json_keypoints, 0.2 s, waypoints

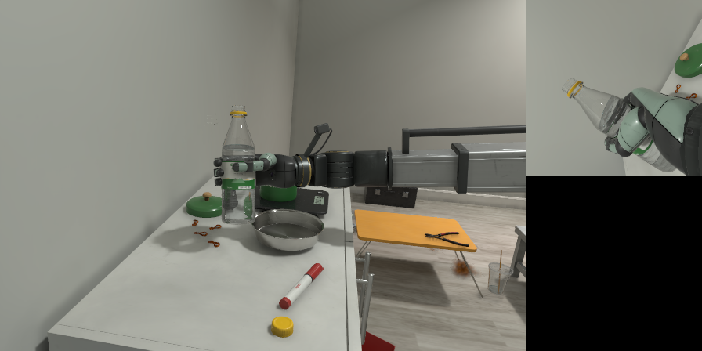R 852 84 178, 46 88 14, 88 -43 -20, 25, tips 15 25 122, 21 69 123, 4 62 124, -13 69 121. Camera 677 746 372, 16 -94 -29, -98 -18 4
{"arm": {"points": [797.5, -21.6, 160.8, 832.4, 93.4, 182.2, 872.1, 74.2, 173.4], "thumb": [14.5, 25.4, 122.3], "index": [21.4, 68.8, 123.3], "middle": [4.0, 62.1, 124.3], "ring": [-12.8, 69.5, 120.8]}}

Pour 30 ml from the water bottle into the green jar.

{"arm": {"points": [777.4, -67.1, 149.2, 829.9, 36.3, 183.7, 854.7, 22.5, 174.3], "thumb": [17.9, 56.4, 112.2], "index": [20.7, 50.2, 118.3], "middle": [5.0, 50.4, 118.8], "ring": [-12.4, 63.0, 119.1]}}
